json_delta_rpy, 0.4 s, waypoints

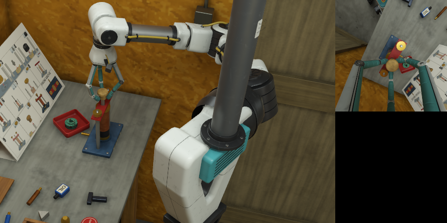R 558 -239 1021, 0 0 -100, 88 47 0, 21, tips 0 -15 198, 16 13 199, -12 7 199. Base. Camera -365 636 2078, 45 -60 -66, -76 -65 8

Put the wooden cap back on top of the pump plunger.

{"arm": {"position": {"x": -0.6, "y": 0.4, "z": 1.6}, "rotation": {"roll": 0.0, "pitch": 0.1, "yaw": -0.7}, "grip": 0.28, "thumb": {"thumb_x": 0.0, "thumb_y": -17.0, "thumb_z": 1.0}, "index": {"index_x": 13.9, "index_y": 6.4, "index_z": 0.2}, "middle": {"middle_x": -15.7, "middle_y": 9.6, "middle_z": 0.7}}, "base": {"forward": -0.1, "left": -0.4, "turn_left": 0.0}}
